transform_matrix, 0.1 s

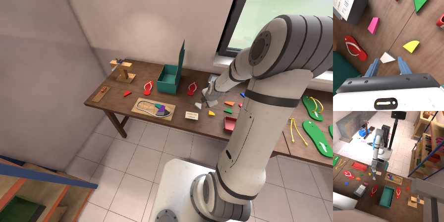R 572 71 85, 41 6 -91, -72 -59 -36, 53. Base. Camera -6 171 685, 58 17 -80, 28 -96 0
matrix: 0.556 -0.723 0.409 0.572 -0.807 -0.588 0.057 0.071 0.200 -0.362 -0.911 0.085; gripper: 0.053
base: 0.000 0.000 0.000

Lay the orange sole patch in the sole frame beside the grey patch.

matrix: 0.427 -0.814 0.395 0.601 -0.877 -0.478 -0.036 0.010 0.218 -0.331 -0.918 0.083
